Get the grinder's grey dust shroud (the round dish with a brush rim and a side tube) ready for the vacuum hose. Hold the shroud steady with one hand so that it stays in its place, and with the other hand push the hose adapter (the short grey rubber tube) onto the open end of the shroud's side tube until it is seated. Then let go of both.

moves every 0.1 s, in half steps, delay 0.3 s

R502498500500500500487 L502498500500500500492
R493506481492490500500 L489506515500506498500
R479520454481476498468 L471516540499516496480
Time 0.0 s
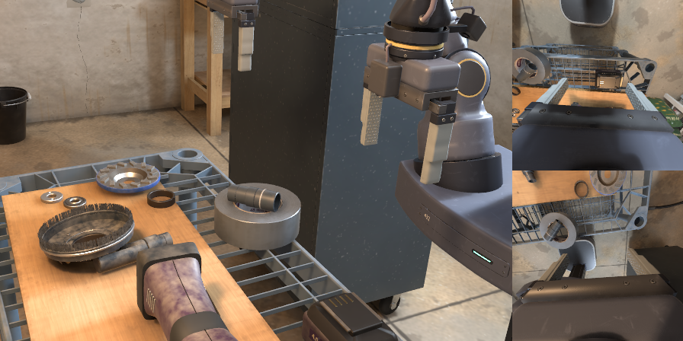C524 R492568517500600500458500591110e562503553 L545572422500600500542500409110e622499417

R462534427470462497500 L448528566499528494500
R452544411463454499460 L436534577498534492484
R451548401458452504473 L432540586498536492500
R451548399454452507472 L431542589498536492490
R451550399455452511500 L433546588498538492500
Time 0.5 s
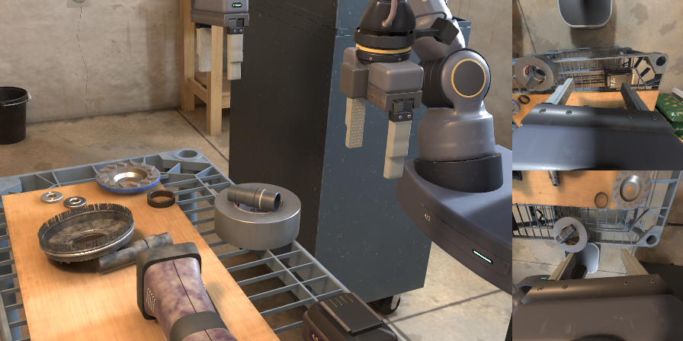C524 R485575503504598481438517577071e552508551 L536577434505600499525498403078e608502420

R449554401454452513493 L432548586500536492496
R451556401453454518500 L432552586502536491500
R452554403453458519500 L431552582502536491500
R454556402454462523500 L434554584500536492500
R452558404455464525500 L435556581502534491500
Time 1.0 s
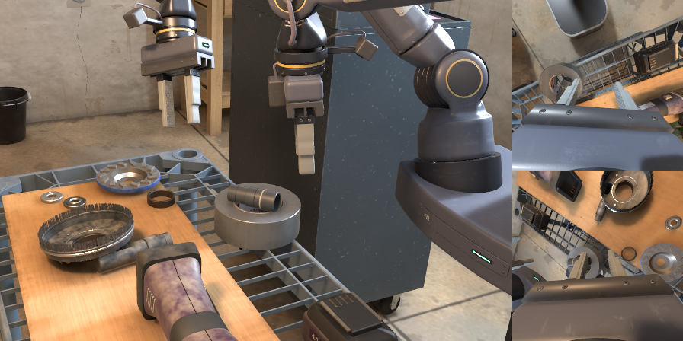C524 R472589478511584448411532533038e532524548 L517590457512599495493496400064e582515433

R457554414459468524500 L442554574502532493500
R462552421460472524500 L445552569502530493500
R476536444471482517500 L462534548501520496500
R490516474 L485516522
hold
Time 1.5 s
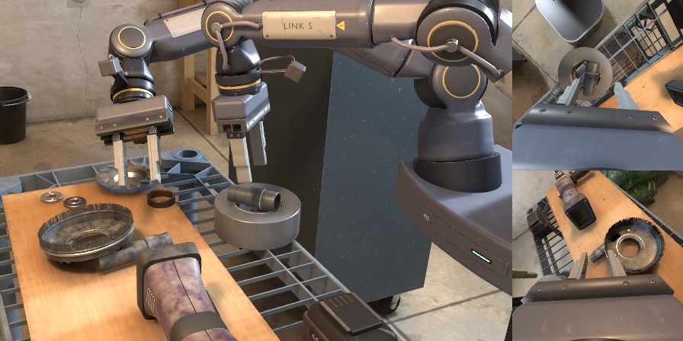C524 R459605453517560422402516491038e515552541 L499605479519598492461500408064e563540452

hold
hold
hold
R504498499
L506498499
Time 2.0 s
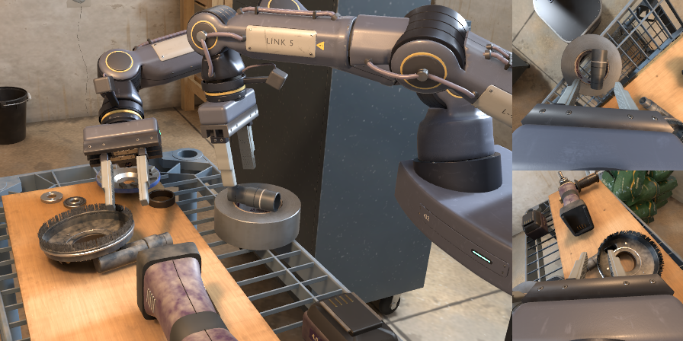C524 R458605452517558421402514489038e514557538 L498606480519598491459500409064e561545456

R504496499
R504496499
hold
hold
R504510493499500502500 L503512497
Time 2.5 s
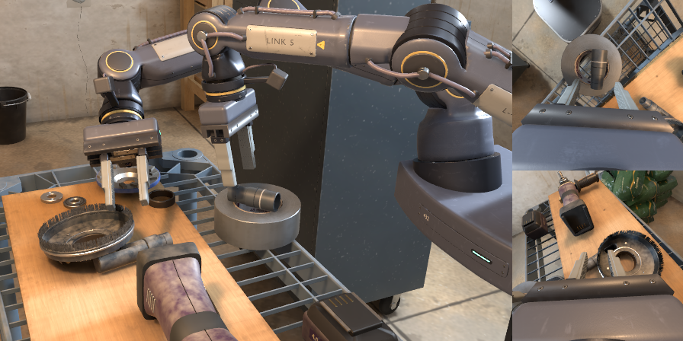C524 R458605451517558421402514489038e514556539 L498606480519598491459500409064e561545456

R507524486 L503526497
R508532482 L505534497
R508530482 L506534499
R506526484 L507530496
R505520488 L505524497
R504512493 L504512499
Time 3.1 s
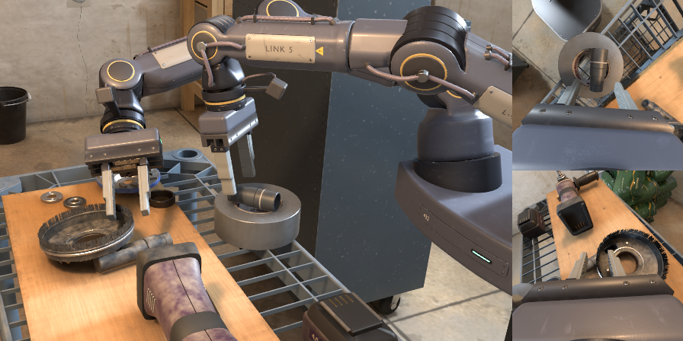C524 R459610449517558420402514489038e513559537 L499612479519598491459500409064e560546455

hold
L504498499
R504498501500500500463 L504498499500500500460
L504498499500500500460
R502498500 L504498499500500500460
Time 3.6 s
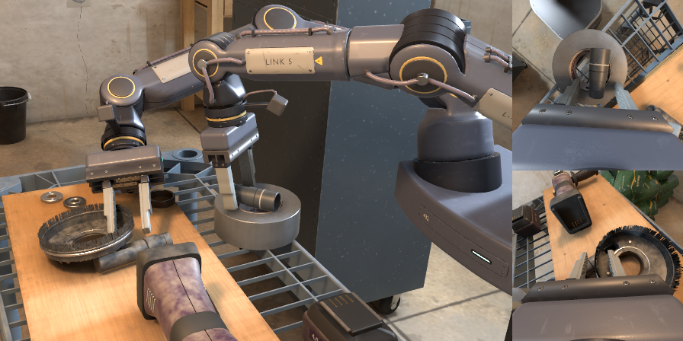C524 R459614447517558420402513489038e513561536 L499616479519598491459500409064e560546454

hold
hold
L502498500500500500460
L502498500500500500466
hold
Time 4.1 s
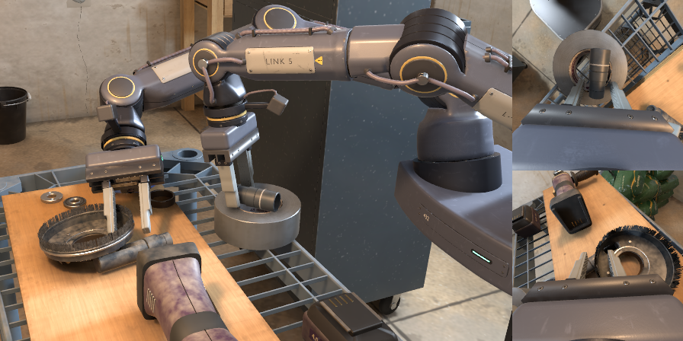C524 R459614447517558420402514489038e513561536 L499616479519598491459500409034e560546454

hold
hold
hold
hold
L503478497502502500500
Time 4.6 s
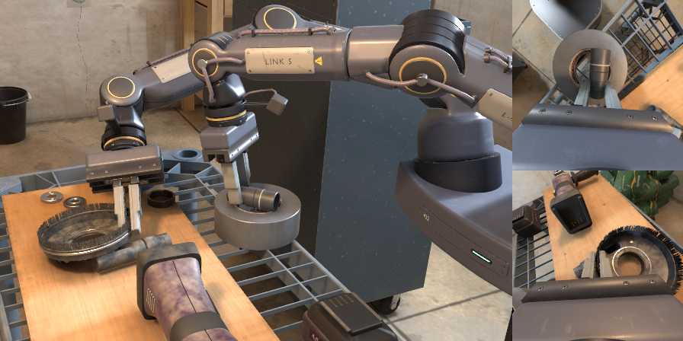C524 R459614447517558420402514489007e513561536 L499616479519598491460500409026e560547455

L503460497502506501500
L499456494505522503500
L495468489507542504500
L489480482510556506500
L489486480512564507500
L487492480510570508500
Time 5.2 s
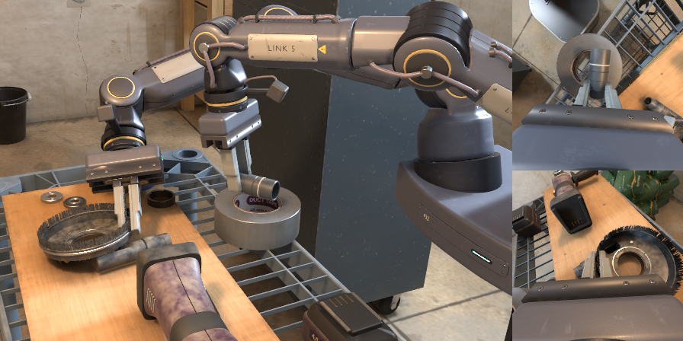C524 R459614447517558420402514489007e513561536 L498609478516598492445502416026e561543453

L487494480508570508500
L488496482508570508500
L488494482506572509500
L487498480504570509500
L489498482502570510500
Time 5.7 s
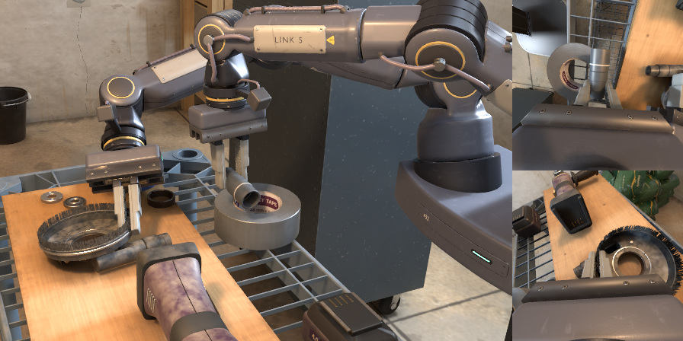C524 R459614447517558420402514489007e513561536 L494607474505600494407503463026e563538446

L489500480502572510500
L487500480500570510500
L487504480498570511500e502502465
L488504482497570511500e502504465
L489504480495568512500
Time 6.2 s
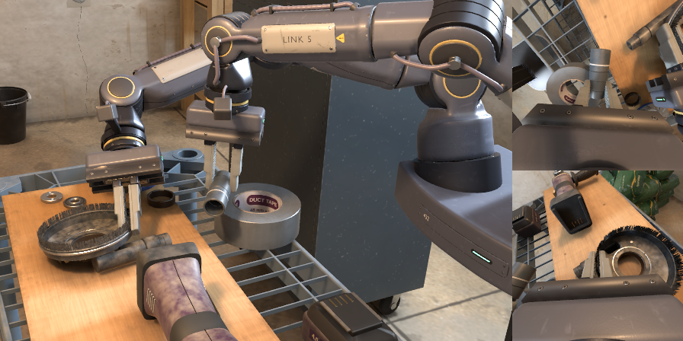C524 R459614447517558420402514489007e513561536 L490607469494600497403495526026e564535438

L489508482495566512500
L493516487494554510500
L496524491496540507500
L501536496497524505500
L504546499
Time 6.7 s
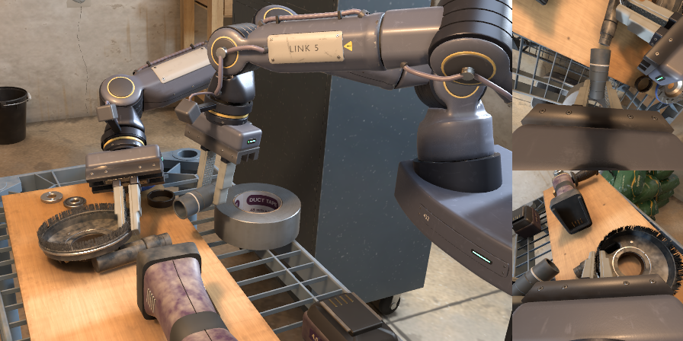C524 R459614447517558420402514489007e513561536 L487610464483598499437490577026e565536430

L504550501500502500500
L504544499
L503526497
hold
hold
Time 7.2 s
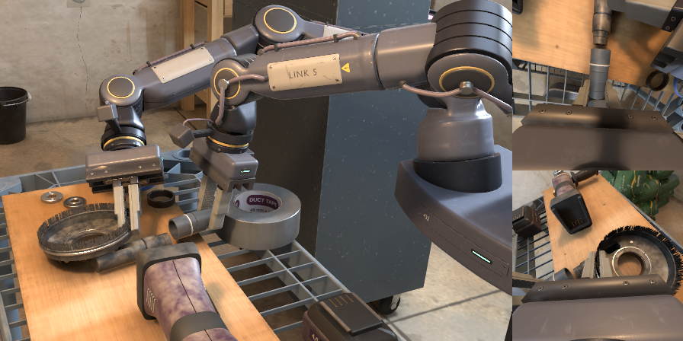C524 R459614447517558420402514489007e513561536 L487622464482598500443490582026e564539428

hold
L500500498
L495502497
L495502495
L494500493
L492498492
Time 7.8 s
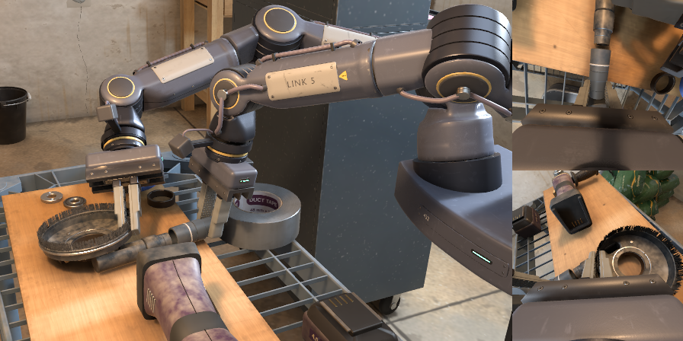C524 R459614447517558420402514489007e513561536 L486623464482598500443490582026e563541429

L492498492
hold
hold
hold
L497498497
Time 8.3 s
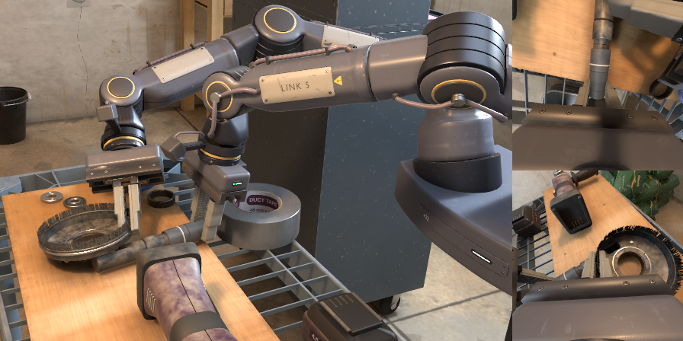C524 R459614447517558420402514489007e513561536 L484623462482598500443490582026e562542429

L492498494
L491498490
L491498490
R507500502502498500500 L489498490499500502500
R512504505503496497500 L489498490497500505500
R518508508505496495500 L485498487
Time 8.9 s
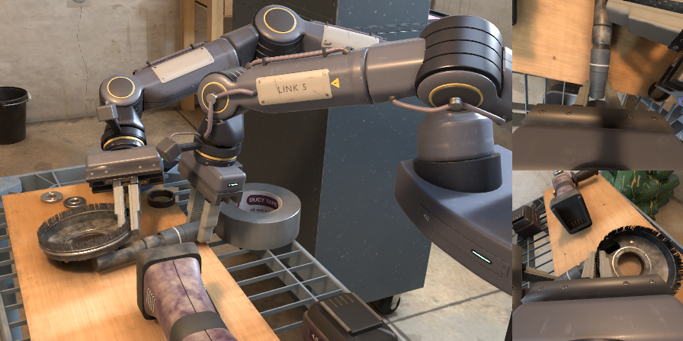C524 R459614447517558420402514489007e513561536 L482623461482598500443490582026e561544429

R521512511507494494500 L479498482498498507500
R524514513506492492500 L476498479
R526516512 L474498477
L474496476498500509500
L476496477
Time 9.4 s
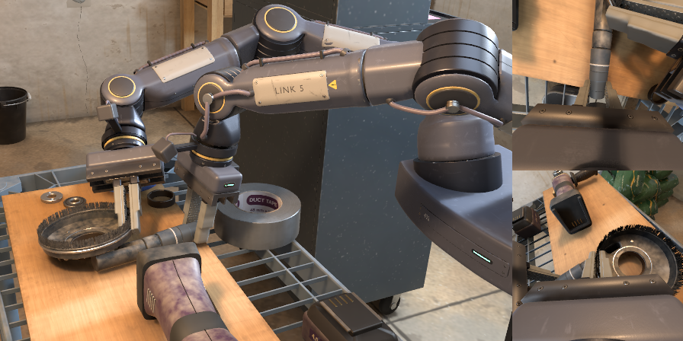C524 R459614447517558420402515489007e513561536 L481623461482598499443491581026e561545430

R518512506507494496500 L481494482498500509500
R513508503506494499500 L489494488499498506500
R506502499502496501500 L496494493501498504500
R501498498501500504500 L501494496501498504500
R501496496499500504500 L503494497
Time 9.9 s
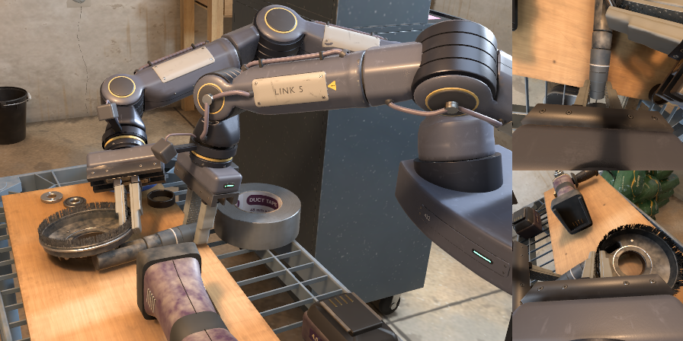C524 R459614447517558420402515489007e513561536 L481623461482598499443491582026e561545430

L506494501
R500496498 L507494502
hold
hold
hold
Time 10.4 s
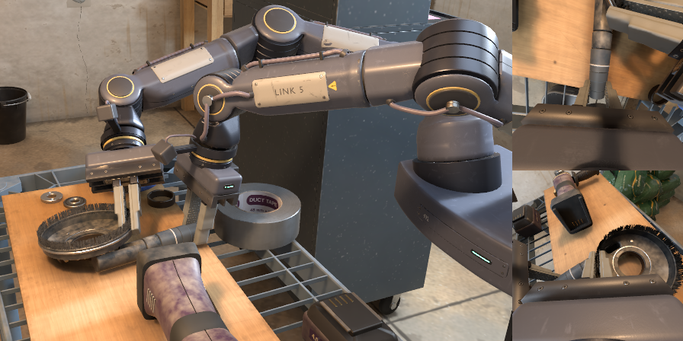C524 R460614447518558420402514488007e513561536 L481623460482598499443490581026e561544429

R498498499500502502530 L507494502500500502524
hold
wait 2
R504496499 L502498500
hold
hold
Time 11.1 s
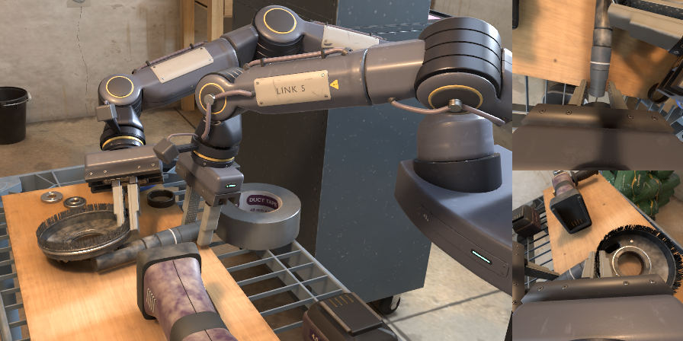C524 R459614447517558420402514489018e513561536 L482623461481598500443489581050e562543429

hold
R502490501 L504490499
R500476508 L504474499
R502458516500500500503 L508456498
R505446521 L514444497
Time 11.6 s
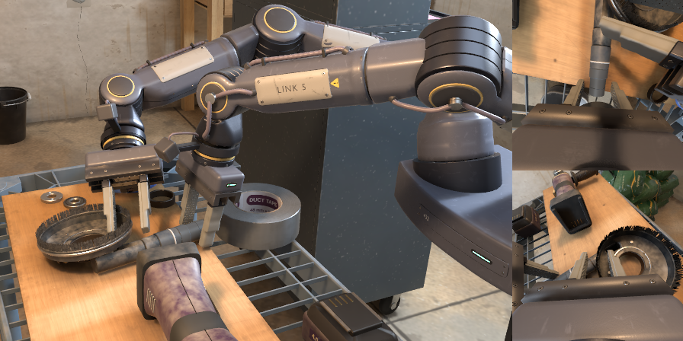C524 R459614447517558420402513489037e513561536 L482622461481598500443489581050e562543429

R516440523500500500512 L522436497500500500506
R526436524 L532432494
R535432527500500500515 L542432494500500500510
R539436524 L546438493
R531454517 L538454495
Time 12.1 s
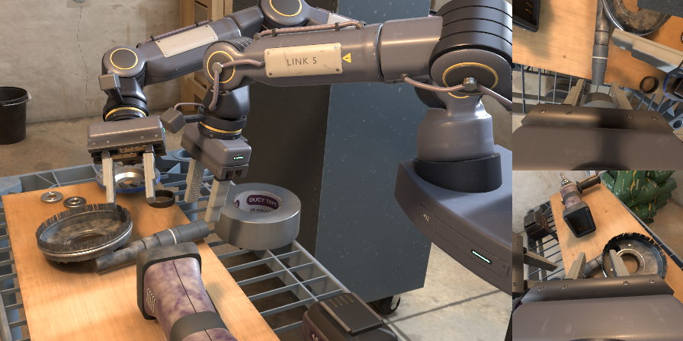C524 R461600452517558420402513489049e516551542 L485608460481598500443489581050e567535427

R518478508 L520478497
hold
hold
hold
hold
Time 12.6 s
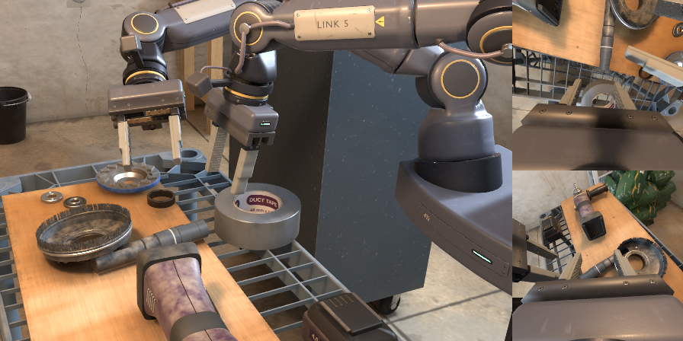C524 R467591456517558420402513489060e520543548 L492599460481598500443489581060e572527424

hold
hold
hold
hold
hold
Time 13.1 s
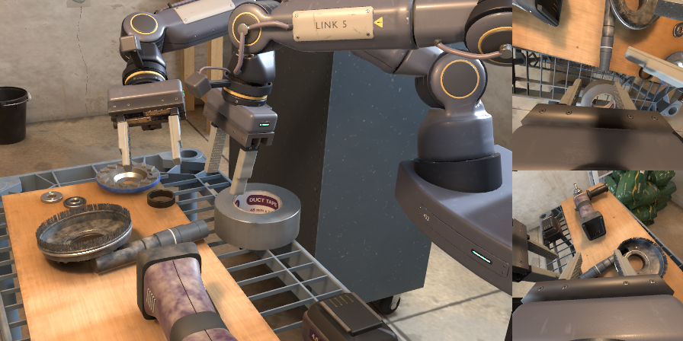C524 R467591456517558420402513489060e520543548 L492599460481598499443489581060e572527424

hold
hold
hold
hold
hold
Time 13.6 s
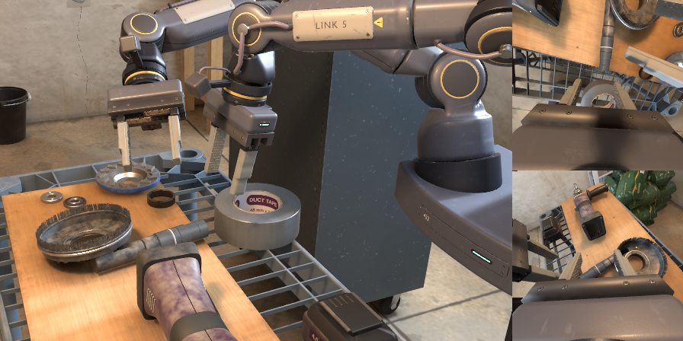C524 R467591456517558420402513489060e520543548 L492599460481598499443489581060e572527424

done
